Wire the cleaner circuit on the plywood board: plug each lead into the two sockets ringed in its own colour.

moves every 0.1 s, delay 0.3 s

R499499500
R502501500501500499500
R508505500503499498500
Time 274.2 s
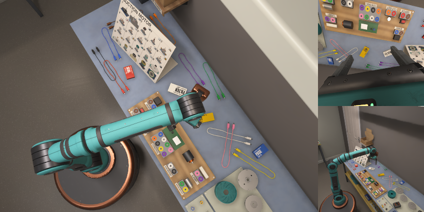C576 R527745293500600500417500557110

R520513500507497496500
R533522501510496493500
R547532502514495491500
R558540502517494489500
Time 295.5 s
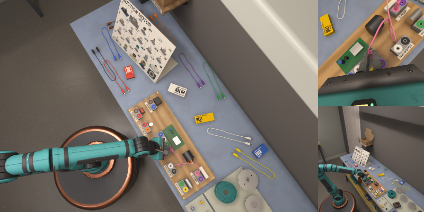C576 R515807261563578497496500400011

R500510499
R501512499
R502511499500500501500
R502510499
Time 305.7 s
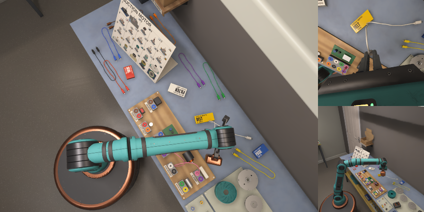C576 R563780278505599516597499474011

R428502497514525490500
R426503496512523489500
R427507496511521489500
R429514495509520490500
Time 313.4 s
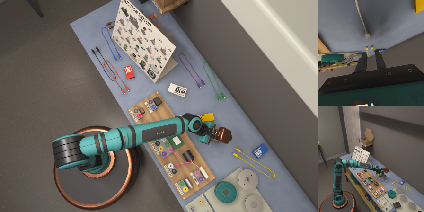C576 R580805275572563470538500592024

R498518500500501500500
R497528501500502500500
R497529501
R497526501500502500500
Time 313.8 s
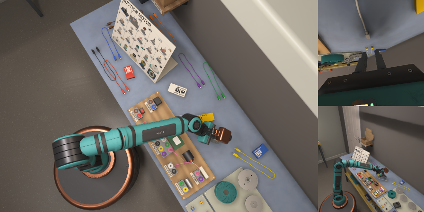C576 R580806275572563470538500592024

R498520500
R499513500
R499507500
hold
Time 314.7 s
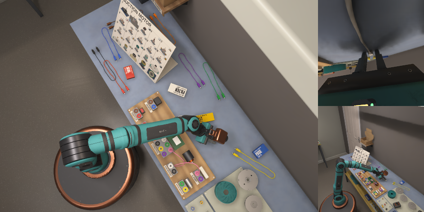C576 R579819275571563468541500591024

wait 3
R498493499
R498484499500501501500
R496469497501505503500
R493457496503510505500
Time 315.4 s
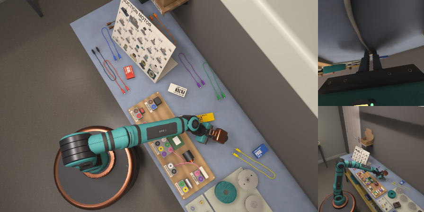C576 R579819275571563469540500591011

R487448492507519510500
R481446489510527514500
R475449487514534517500
R470453485517537519500
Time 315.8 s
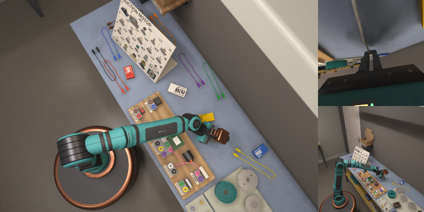C576 R578811274568565466545500589011

R466458483521539518500
R463461481524540517500
R461465480526540514500
R459469479528540511500
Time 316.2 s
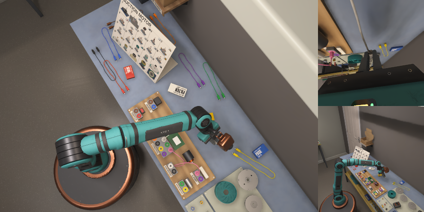C576 R572795270542580457573499569011

R457474478529540508500
R455478477530540504500
R453482476530540501500
R453487476530540497500
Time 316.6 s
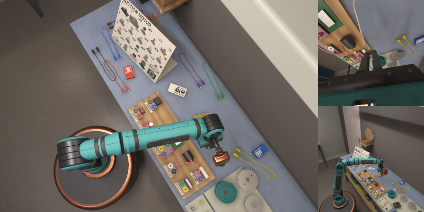C576 R559783264510596472596499529011

R452492476529539494500
R452497476528538490500
R452503475525537488500
R452508475523536485500
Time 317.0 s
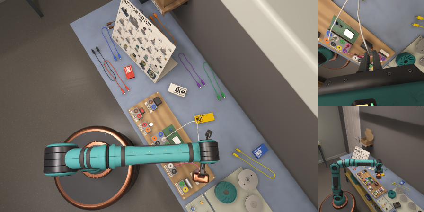C576 R545777256502600505598499482011

R455516476520533485500
R458525478516530484500
R465538481512525487500
R473548485508519489500
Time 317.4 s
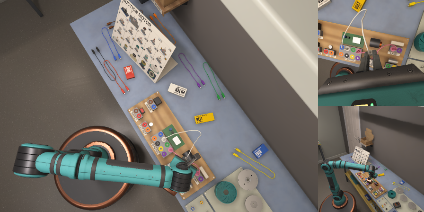C576 R529778248523592531581500441011

R483551490505512493500
R490548494502507496500
R495537497
R497527498
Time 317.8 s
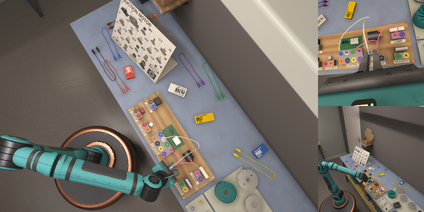C576 R517789241548580535559500419011

R498514499500500500500
hold
hold
hold
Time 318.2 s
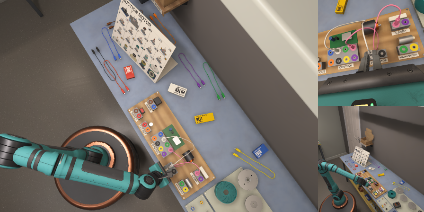C576 R514803240553578534554500416011

hold
R499503500
R499506500501500499500
R499508500
R499508499
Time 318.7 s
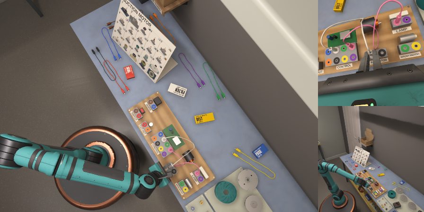C576 R514805240553578534554500416011

R499507499
R500506499
R500506500
R500507500
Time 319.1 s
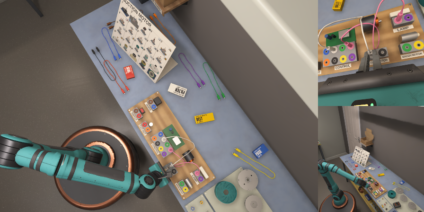C576 R514808240553577534554500416011

R500509500
R500510501
R500510501
R500508501
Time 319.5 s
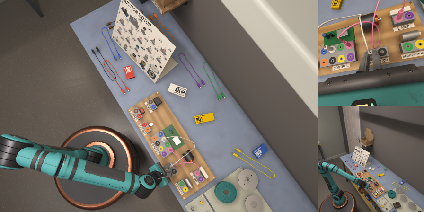C576 R514809239554577534554500416011

hold
hold
R500503500
R499498500500500500500
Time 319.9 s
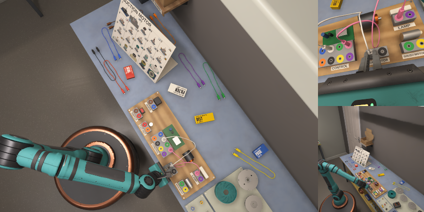C576 R514811239554577535554500416011

hold
R499497500
hold
hold
R499499500
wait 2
R499499500500500500500
hold
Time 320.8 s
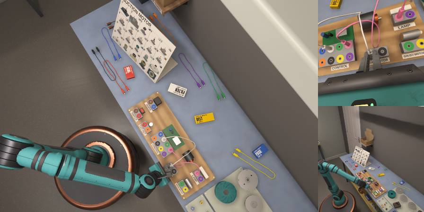C576 R514811239554577534554500416011

hold
hold
hold
R499499500500500500511
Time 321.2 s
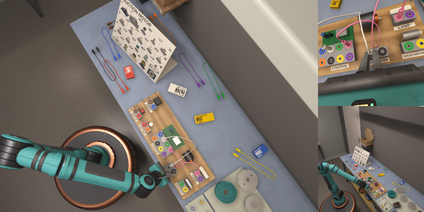C576 R514811239554577534554500416011

hold
hold
hold
R498497499
R495491497
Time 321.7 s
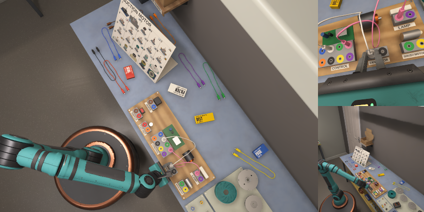C576 R514811240554577534554500416022

R491482495501499500500
R485469495500497501500
R483460499498495503500
R487457510496491505500
R495462523494487508500
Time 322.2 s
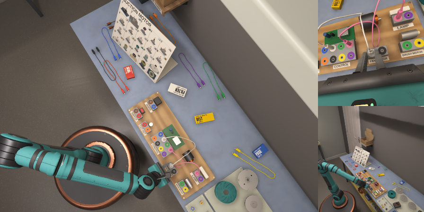C576 R513808239554577535554500416022

R507469540491481511500
R516476553488477513500
R523483563486475513500
R527489568485474513500
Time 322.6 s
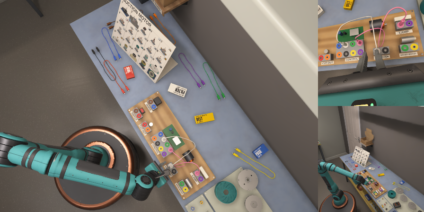C576 R509794243545582536563500422022

R530494570484473512500
R531497571483473511500
R531500571482473509500
R531502571482474507500
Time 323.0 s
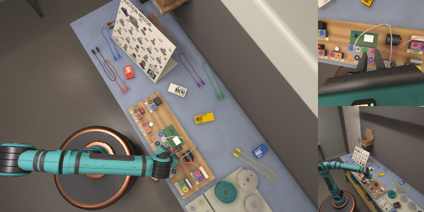C576 R516789263522593530582499443022

R532504572482474505500
R532505572482474504500
R532506572481474503500
R532506571480474502500
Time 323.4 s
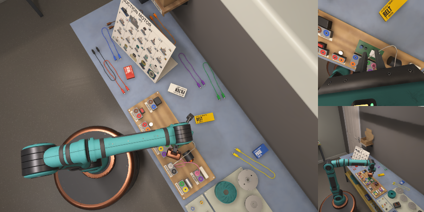C576 R527789287504599513596500471022

R532507572480474500500
R532508572480474498500
R532509572481474496500
R532511572481474495500
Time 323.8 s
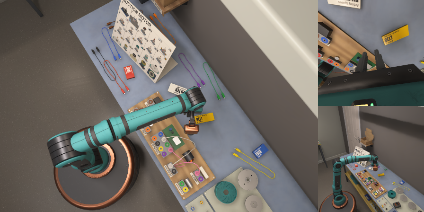C576 R538791312500600490600500502022

R531513570482475493500
R529516567483476493500
R524519556486480493500
R519521544489484494500
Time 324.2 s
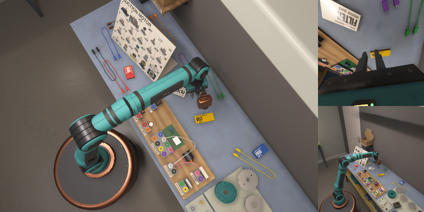C576 R550795336510594469595500532022

R512521527494490495500
R506518514497494497500
R502511504
R500505501
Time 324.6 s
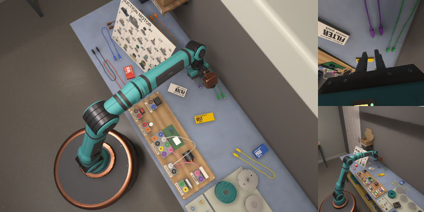C576 R558802355525587458585501553022

R499500500
hold
hold
hold
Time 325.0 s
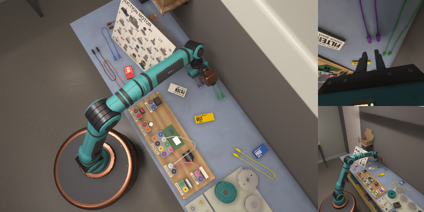C576 R559806357528586457583500556022

hold
R498498500
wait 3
R498508500
R498517500
R498527501
R499529501
R499526501
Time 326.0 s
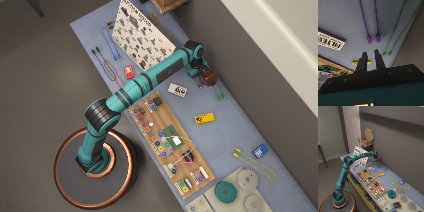C576 R559806357528586457583500555022

R499520500500501499500
R498513500
R498508499
R499503500500500500500
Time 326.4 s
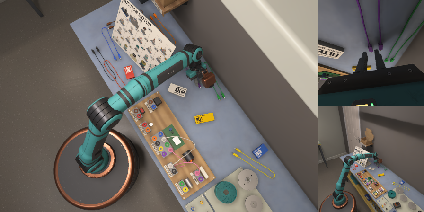C576 R559816358528586457583500555022

hold
hold
R499499500500500500478
hold
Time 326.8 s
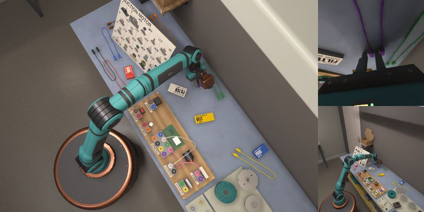C576 R558820358528586457584500555022

hold
hold
hold
hold
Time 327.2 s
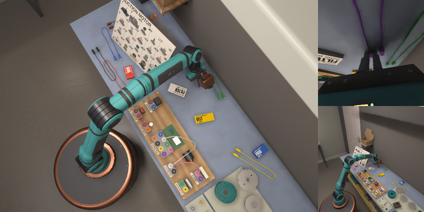C576 R558820358528586457584500555011

R499491499
R500482497501500500500
R501465492503502501500
R502451487505503502500
R503437481507505504500
R504428476508507505500
R505423472510508506500
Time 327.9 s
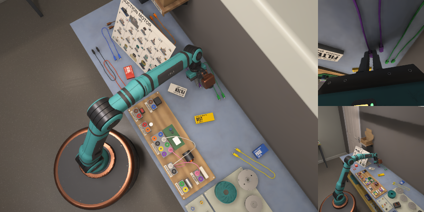C576 R559815357528586458584500554011

R506423471511509506500
R506422469512510506500
R506423469513510506500
R505423469514511506500
